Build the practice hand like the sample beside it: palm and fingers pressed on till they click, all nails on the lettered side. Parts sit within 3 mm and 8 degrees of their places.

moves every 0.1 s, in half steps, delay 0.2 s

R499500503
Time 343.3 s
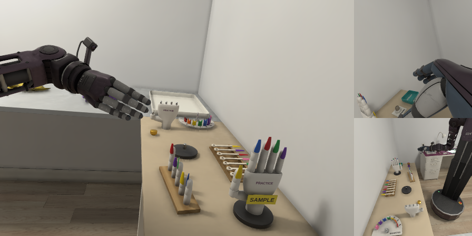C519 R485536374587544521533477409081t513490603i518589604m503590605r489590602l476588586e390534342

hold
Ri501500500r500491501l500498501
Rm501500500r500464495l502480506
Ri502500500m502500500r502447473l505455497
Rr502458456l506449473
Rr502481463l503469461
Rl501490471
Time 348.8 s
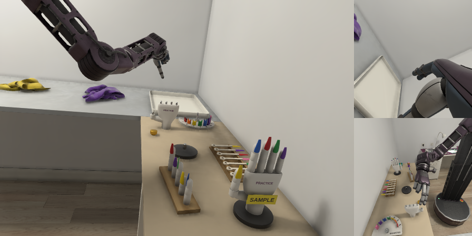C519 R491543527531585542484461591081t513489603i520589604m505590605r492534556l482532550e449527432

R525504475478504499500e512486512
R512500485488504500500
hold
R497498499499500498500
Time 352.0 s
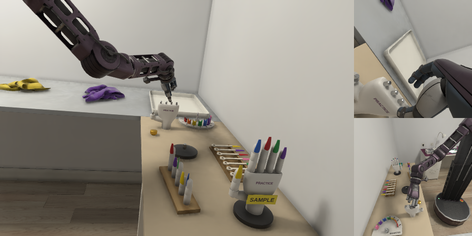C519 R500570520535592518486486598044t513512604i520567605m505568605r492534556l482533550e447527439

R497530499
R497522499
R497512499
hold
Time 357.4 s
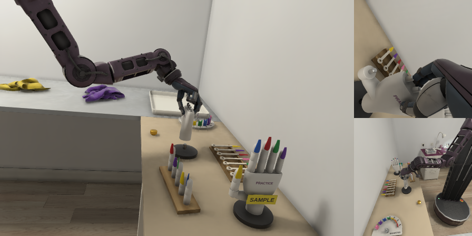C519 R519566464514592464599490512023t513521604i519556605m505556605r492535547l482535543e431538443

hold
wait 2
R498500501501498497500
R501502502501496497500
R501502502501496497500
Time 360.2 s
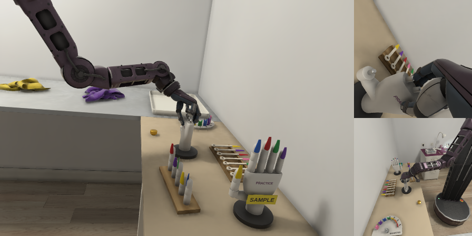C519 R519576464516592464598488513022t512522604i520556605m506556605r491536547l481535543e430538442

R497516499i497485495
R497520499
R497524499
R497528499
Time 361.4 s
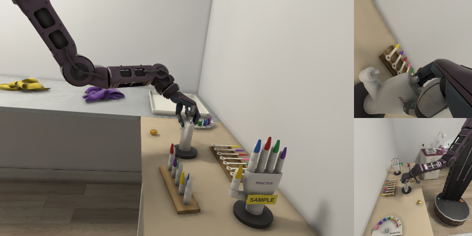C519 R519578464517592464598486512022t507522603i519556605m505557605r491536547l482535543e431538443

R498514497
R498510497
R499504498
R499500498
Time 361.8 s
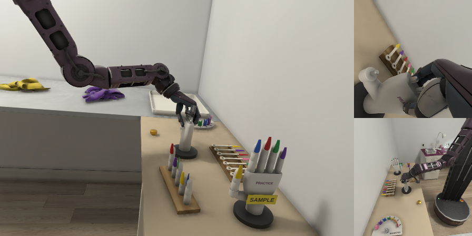C519 R519577464516592464598487512022t508522604i519556605m506557605r491536547l482535543e431538443

R497496499
R497492499
hold
hold
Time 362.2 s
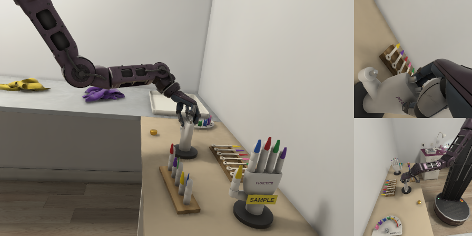C519 R519577464515592464599488512022t509522604i520556605m506557605r491536547l482535543e431538443

R497492499t504525491i498488496m499487495
Rt501510498i499495499m499495498
R497490499t500499500i500501500m500501500
R497486499t500497500i500503500m500503500
R496476498t500496500i500505500m500505500
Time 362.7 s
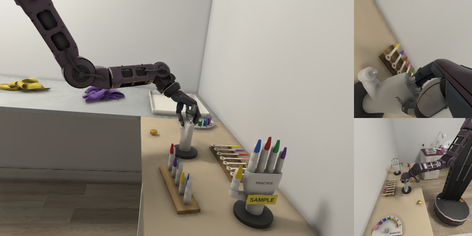C519 R519577464515592464599488512024t509520604i520556605m506557606r491536547l482535543e430538443

R496466498
R497450495503498501500t501498500i500502500m500502500r500500501l500499502
R497442483503496501500t502500500r500498505l500499503
R495452449507490503500r500499503
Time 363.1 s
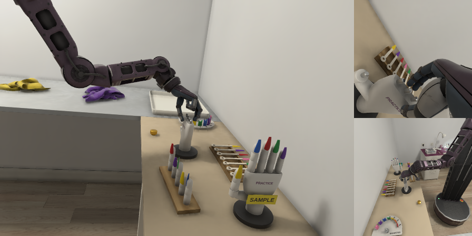C519 R519571464516592464599488512032t510517604i520561605m506562606r491536547l482535543e430538443

R493472415510482505500t502501500r500499505l501499504
R491490393515474505500r500499504
R491502386516472507500l501499503
R493508385517470508500m499499499
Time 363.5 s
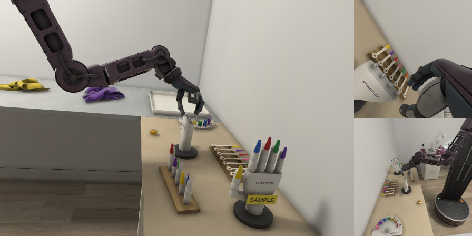C519 R518562452517595472597489521032t512517604i520561605m506562606r491535552l482533547e429540434

R494512387518468510500r500500501l500500501
R492516388518466510500
R491518390516468511500
R494520394516470511500e506462419
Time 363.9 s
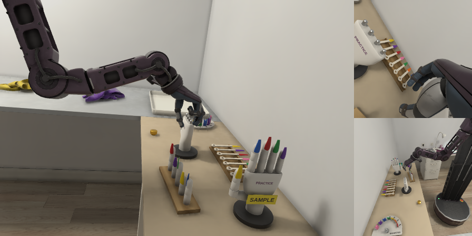C519 R517565428515598488591491541031t512517604i520561605m505561605r491534555l482533550e426539410

R495520400515474512500e513462438
R494522414511480510500e518466456
R495524435509484506500
R494530456505488504500
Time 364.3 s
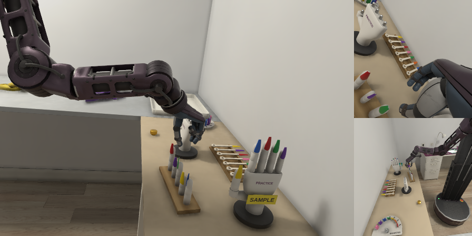C519 R515569406509600501581492558031t512517604i520561605m505561605r491534555l482533550e427532392

R495528477
R498518492
R498506501500500500500
hold
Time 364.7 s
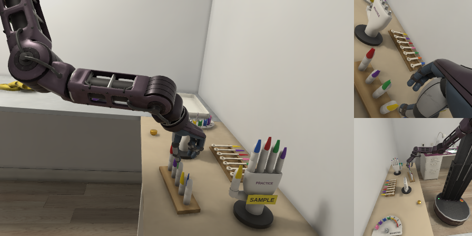C519 R514575397506600505577492563031t512517604i520561605m505561605r491534555l482533550e430528388

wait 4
R498498504
hold
hold
hold
R504510502500494500500
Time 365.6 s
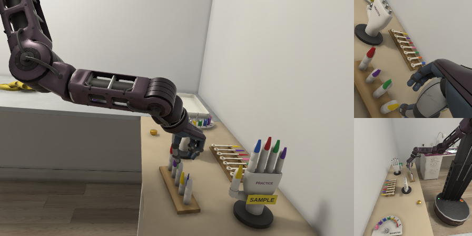C519 R514575397506600505577492563031t512517604i520561605m505561605r491534555l482533550e430528388

R506524501500490500500
R504536502500492500500
R501544502
R499544503
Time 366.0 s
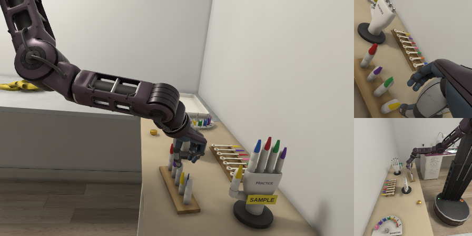C519 R515579397506600505574492567031t512517604i520561605m505561605r491534555l482533550e432527389

R497542502
R497534502
R498524504
R498512501
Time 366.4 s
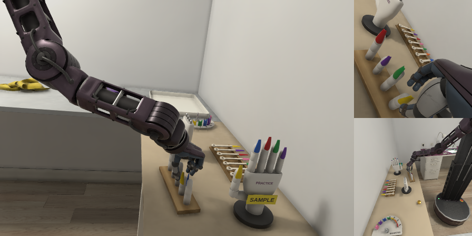C519 R515588397506600506574492567031t512517604i520561605m505561605r491534555l482533550e436527393

hold
hold
R498498504
Rt500505500i500495500m500496500
hold
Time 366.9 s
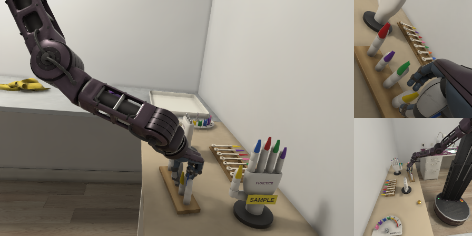C519 R516590397506600506574492567031t512517604i520561605m505561605r491534555l482533550e437526394

Ri500495500m500496500
Rt500504500i500495500m500496500
Ri500495500m500496500
Rt500504500i500495500m500496500
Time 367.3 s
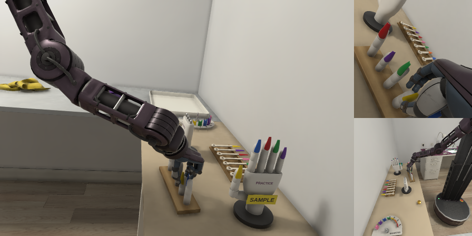C519 R516591398506600506574492567022t512522604i520555605m505556605r491534555l482533550e437527394

Rt500504500i500495500m500496500
Rt500504500i500495500m500496500
Rt500499500m501500500
Rt501505499i500498499m500499499
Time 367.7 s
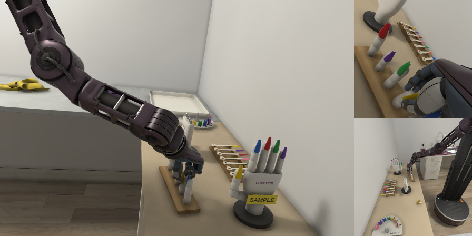C519 R516590398506600506574492567013t512525605i520550606m505552605r491534555l482533550e437527394

Rt501511497i499497498m500496498r500500498l500501498
Rt502513496i499496498l501500498
Rt501509497i499497498r500500498l501500498
Ri499495498m500495498r500500498l501501498
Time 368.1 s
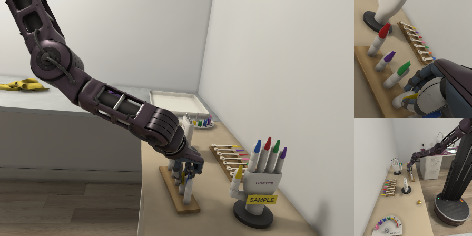C519 R516591398506600506574492567011t513527604i520548605m505552605r491534554l482533549e437527394

Ri499495499m500494498r500500498l501500498
Rt501509498r500500498l500500498
hold
R498496501t501510497r500500498l500500498
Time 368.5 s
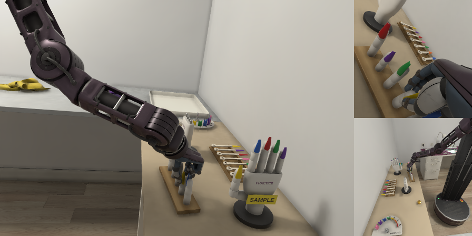C519 R516591398506600506574492567011t513527604i520548605m505551605r491534552l483533546e437527394

R498484501t501511497r500500498
R498466501r500501498l500501498
R498450504i499495498r500501498
R495438508500504500500m499494497
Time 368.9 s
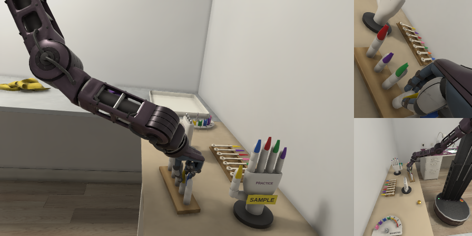C519 R516589397506600506574492567010t513527604i520548605m505551605r492534549l482533544e437527394

R496422517500508500500t501511496r500501499l500501499
R492412526502510499500t501512496r500501499
R490414546501512497500t501513496i499495498m500494498e478510495
R489424566501514497500r500501499
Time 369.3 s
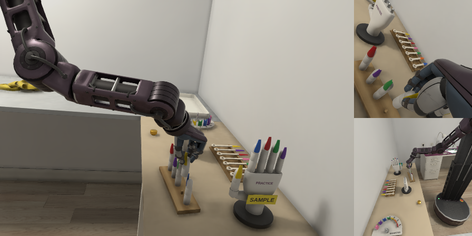C519 R516574399506600505576492564010t513527604i520548605m505551605r492535548l482535543e432527389

R485440587502516499500
R482458598502516499500m500493497
R482478605502516499500e495518526
R481492608502516499500e498520534
